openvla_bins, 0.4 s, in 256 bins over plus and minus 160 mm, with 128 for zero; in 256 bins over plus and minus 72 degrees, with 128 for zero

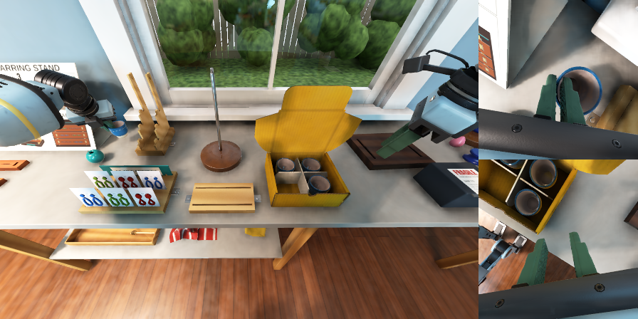R 323 -27 347, -17 56 81, 70 -51 50, 30. L -490 -122 604, -19 30 94, 92 -27 27, 7. Base. Head 0 46. Camera 423, 0 -70 -72

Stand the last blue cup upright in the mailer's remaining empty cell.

128 128 128 128 128 128 69 150 140 52 128 138 140 0 128 128 128 128 128
